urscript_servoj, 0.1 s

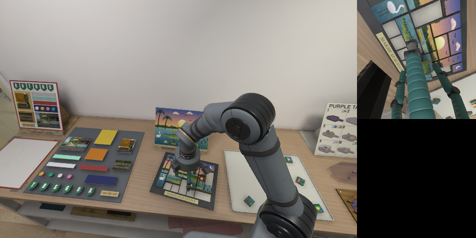R joints 33 -87 31 115 -10 39 -59, 390 183 70, 0 -1 -100, 97 22 -1, 84. Torso joints 776. Base. Camera 23 179 776, 73 8 -67, 11 -99 0
servoj([0.5745, -1.5115, 0.5437, 2.0156, -0.1826, 0.6891, -1.0336])
rq_move(87)
set_torso([0.776])
set_base([0.000, 0.000, 0.0000])

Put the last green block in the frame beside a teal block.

servoj([0.5339, -1.5357, 0.6050, 1.9606, -0.1738, 0.6709, -1.0698])
rq_move(94)
set_base([0.000, 0.000, -0.0002])
